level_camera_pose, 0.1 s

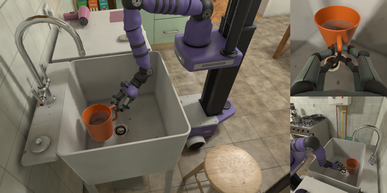R -166 778 666, -62 54 -57, -67 0 74, 0, tips 19 -4 145, 18 11 145, -18 9 147, -18 -4 145. Camera 923, -2 72 69, 100 2 0
R458694416438554443433500574000t500500500i500500500m500500500r500500500

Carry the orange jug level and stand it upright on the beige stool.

R458693416436550442433500574000t499531476i500460470m500453460r500541466
